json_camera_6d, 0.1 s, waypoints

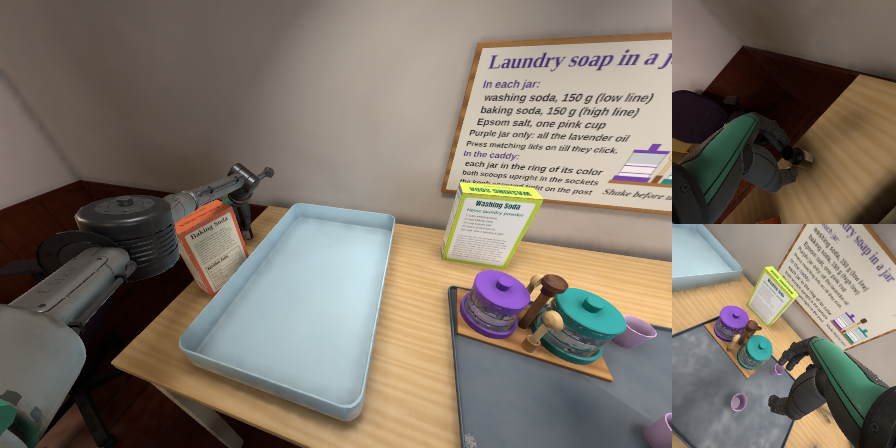R 486 97 213, 4 81 58, 5 -58 81, 48, tips 15 15 124, 24 78 126, 6 78 125, -10 40 66, -22 39 59. L -314 0 789, 4 81 58, 84 29 -45, 33, tips 15 -23 124, 22 -72 125, 6 -70 125, -10 -40 63, -22 -40 56. Base. Head 18 29. Camera 514, -4 -81 -58
{"right": {"position": [0.486, 0.097, 0.213], "rotation": [-0.998, 0.006, 0.062, 0.047, -0.583, 0.811], "gripper": 0.048, "thumb": [0.015, 0.015, 0.124], "index": [0.024, 0.078, 0.126], "middle": [0.006, 0.078, 0.125], "ring": [-0.010, 0.040, 0.066], "little": [-0.022, 0.039, 0.059]}, "left": {"position": [-0.314, 0.000, 0.789], "rotation": [0.534, -0.509, 0.675, 0.845, 0.286, -0.452], "gripper": 0.033, "thumb": [0.015, -0.023, 0.124], "index": [0.022, -0.072, 0.125], "middle": [0.006, -0.070, 0.125], "ring": [-0.010, -0.040, 0.063], "little": [-0.022, -0.040, 0.056]}, "base": [0.000, 0.000, 0.000], "head": [0.314, 0.507]}

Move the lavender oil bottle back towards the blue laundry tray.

{"right": {"position": [0.486, 0.096, 0.213], "rotation": [-0.998, 0.006, 0.062, 0.047, -0.584, 0.811], "gripper": 0.048, "thumb": [0.015, 0.015, 0.124], "index": [0.025, 0.079, 0.126], "middle": [0.006, 0.078, 0.125], "ring": [-0.010, 0.041, 0.065], "little": [-0.022, 0.039, 0.060]}, "left": {"position": [-0.314, -0.008, 0.784], "rotation": [0.534, -0.509, 0.675, 0.845, 0.286, -0.452], "gripper": 0.033, "thumb": [0.015, -0.022, 0.124], "index": [0.024, -0.071, 0.125], "middle": [0.006, -0.070, 0.125], "ring": [-0.010, -0.040, 0.064], "little": [-0.022, -0.040, 0.057]}, "base": [0.001, 0.000, 0.000], "head": [0.297, 0.510]}
